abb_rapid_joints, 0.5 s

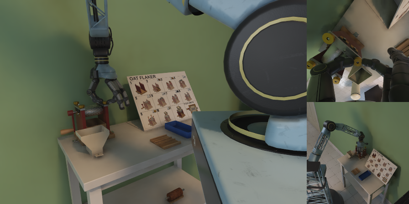R joints 29 43 -32 93 27 53 119, 515 -558 963, 1 0 -100, -98 17 -1, 18, tips 0 -22 157, 30 93 177, 0 19 160, -30 93 177. Torso joints 507. Base. Camera 216 295 1155, 9 -97 -22, -100 -9 -4
MoveAbsJ [29.4,42.5,-31.6,92.6,27.0,52.6,119.0], vmax, fine, tool0;
g_MoveTo 18.3;
Set_thumb [0.0,-22.4,157.3];
Set_index [30.3,93.4,176.5];
Set_middle [0.0,19.2,160.0];
Set_ring [-30.3,93.2,176.6];
Set_torso [506.7];
Set_base [0.0,0.0,0.0];

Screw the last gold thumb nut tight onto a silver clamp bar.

MoveAbsJ [34.4,40.6,-23.7,92.8,20.1,50.5,95.0], vmax, fine, tool0;
g_MoveTo 26.6;
Set_thumb [0.0,-28.3,157.2];
Set_index [30.3,96.9,175.3];
Set_middle [0.0,24.9,159.9];
Set_ring [-30.3,96.3,174.7];
